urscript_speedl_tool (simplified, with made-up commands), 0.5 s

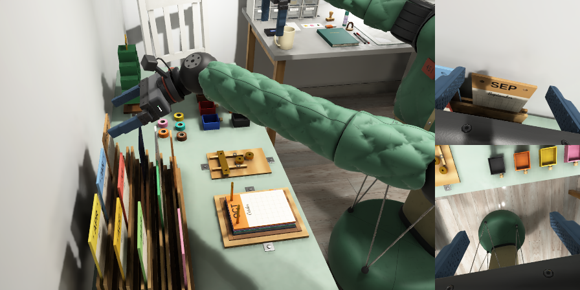R 159 371 1025, 0 100 0, -24 0 97, 110. L -218 447 664, -89 43 -14, -16 0 99, 110. Camera 684, 1 62 78, 100 -1 0

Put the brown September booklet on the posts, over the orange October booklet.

right: speedl(in_tool([0.000, 0.000, 0.000, 0.00, 0.00, 0.00]), a=5)
right: rq_move(0)
left: speedl(in_tool([-0.008, 0.001, 0.028, 0.00, 0.00, 0.00]), a=5)
left: rq_move(0)
